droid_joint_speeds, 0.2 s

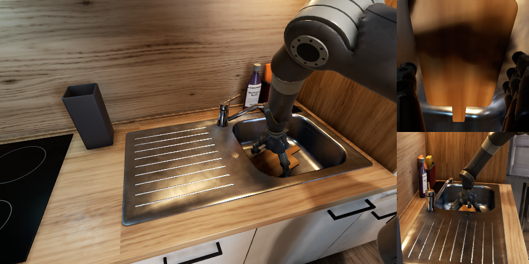R joints -40 67 -37 103 45 32 -48, 585 34 775, 5 -20 -98, 98 21 1, 152, tips 0 -93 176, 30 91 178, 0 90 178, -30 90 178. Torso joints 842. Camera 83 497 1416, 76 -19 -62, -25 -97 -1

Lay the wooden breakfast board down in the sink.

[-0.04, -0.11, -0.05, 0.08, -0.06, 0.03, 0.00, 0.00, 0.000, 0.000, 0.000, 0.000, 0.000, 0.000, 0.000, 0.000, 0.000, 0.000, 0.000, 0.000, 0.000]
